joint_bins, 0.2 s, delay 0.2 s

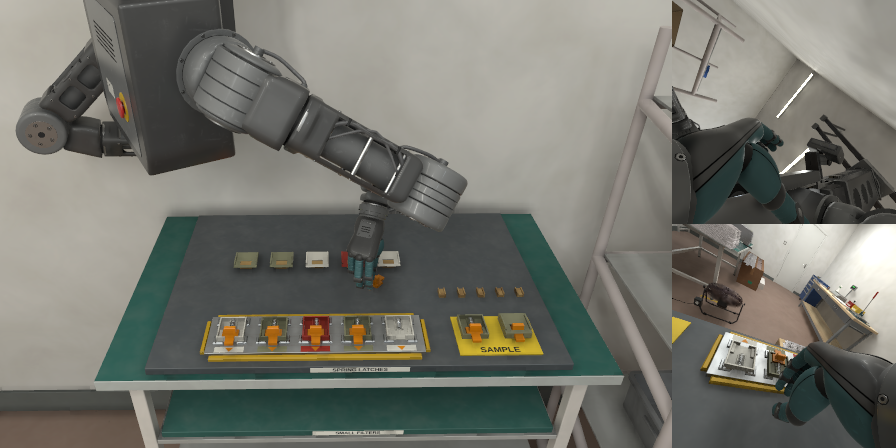R joints 56 30 -99 94 78 -101 -146, 327 -165 92, -1 -3 -100, -80 -60 2, 17, tips 14 30 125, 23 63 126, 6 63 125, -10 40 66. L joints -54 13 -7 138 155 -81 13, 146 147 518, -40 -20 90, -79 57 -22, 96, tips 15 12 123, 21 -106 124, 4 -106 125, -13 -107 122. Torso joints 566. Base. Camera -231 -990 873, 42 73 -54, 87 -50 0

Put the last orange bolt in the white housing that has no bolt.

125 116 132 105 131 133 128 46 128 128 128 128 128 128 128 128 128 128 128 128 128 128 128 128 128 128 128 255 128 128 128 128 128 128 128 128 128 128 128 128 128 128 128 128
